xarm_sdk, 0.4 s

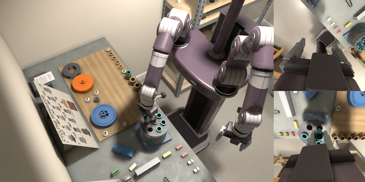R 437 72 219, 0 0 -100, 18 -98 0, 30. L 234 411 320, 0 1 -100, 53 -85 0, 94. Base. Camera 806 540 1313, -31 -47 -82, -85 53 1
right.set_servo_cartesian([436.8, 71.5, 218.8, -179.9, -0.1, 10.6])
right.set_gripper_position(275)
left.set_servo_cartesian([233.7, 411.3, 320.2, -179.8, -0.3, 32.0])
left.set_gripper_position(850)
base.move(0.0, 0.0, 0.0)

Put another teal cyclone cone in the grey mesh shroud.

right.set_servo_cartesian([436.0, 70.3, 208.4, -179.9, -0.1, 10.6])
right.set_gripper_position(187)
left.set_servo_cartesian([233.8, 411.3, 320.2, -179.8, -0.3, 32.0])
